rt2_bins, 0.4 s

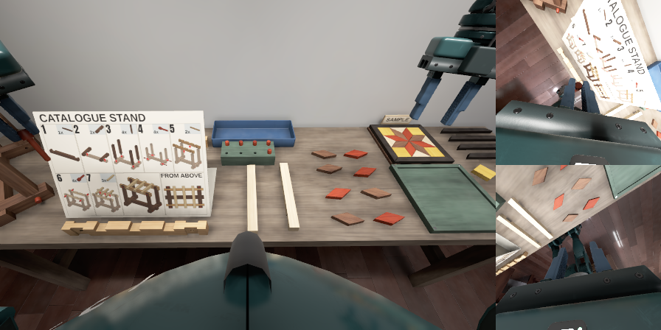R 435 -348 1128, -24 9 -97, -34 -94 0, 43. L 362 354 1153, 18 18 -97, 72 -70 0, 13. Base. Head 0 48. Camera 108 0 1350, 67 0 -74, 0 -100 0

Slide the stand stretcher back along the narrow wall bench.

0 128 128 128 128 128 128 156 128 128 128 128 128 128 254 129 133 129 128 128
